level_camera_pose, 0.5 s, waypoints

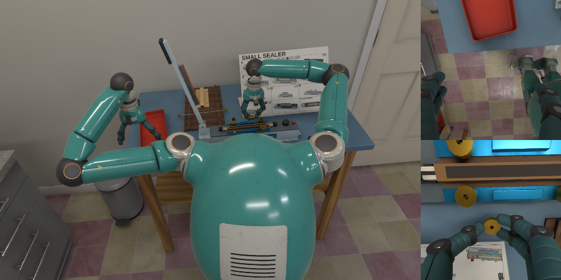R 134 754 1008, -1 100 -1, -100 -1 -8, 15, tips 0 -17 145, 12 16 146, -12 14 146. L -311 652 767, 0 100 0, 100 0 -8, 126, tips 0 75 145, 12 -74 147, -12 -74 147. Base. Camera 826, -5 66 75, 100 8 0
R534689502499600499400499492015t500500500i500500500m500500500 L422663442500600500600500492126t500500500i500500500m500500500 B500500500

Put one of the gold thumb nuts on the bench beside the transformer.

R535702503499600500400499495001t500513495i500491497m500490496
